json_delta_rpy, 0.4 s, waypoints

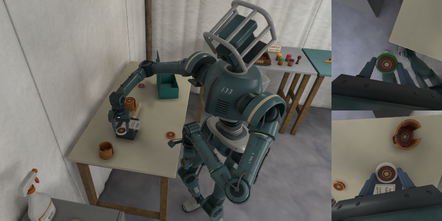R 477 -305 118, -1 1 -100, 87 -49 -1, 58. L 287 58 121, 2 -2 -100, -55 -84 1, 58. Base. Camera 765 632 1011, -41 -67 -62, -86 50 3

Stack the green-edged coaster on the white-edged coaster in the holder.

{"right": {"position": {"x": 92.0, "y": 26.5, "z": -14.0}, "rotation": {"roll": 0.0, "pitch": -0.5, "yaw": 1.0}, "grip": 0.49}, "left": {"position": {"x": -0.2, "y": -0.1, "z": 0.2}, "grip": 0.49}, "base": {"forward": -0.2, "left": -0.1, "turn_left": 0.0}}
